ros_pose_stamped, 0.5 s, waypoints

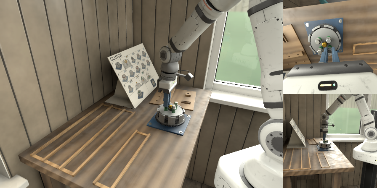R 178 -431 105, 0 0 -100, 72 69 0, 12. Base. Camera 540 220 507, -31 -84 -44, -94 34 1
pose: {position: {x: 0.1776, y: -0.4308, z: 0.1046}, orientation: {x: -0.392, y: -0.920, z: 0.001, w: 0.001}}
gripper: {position: 0.0124}
base: {forward: 0.0000, left: 0.0000, turn_left: 0.000}

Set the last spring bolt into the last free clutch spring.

pose: {position: {x: 0.1778, y: -0.4306, z: 0.1044}, orientation: {x: -0.524, y: -0.852, z: 0.002, w: -0.003}}
gripper: {position: 0.0274}
base: {forward: -0.0001, left: 0.0000, turn_left: 0.000}
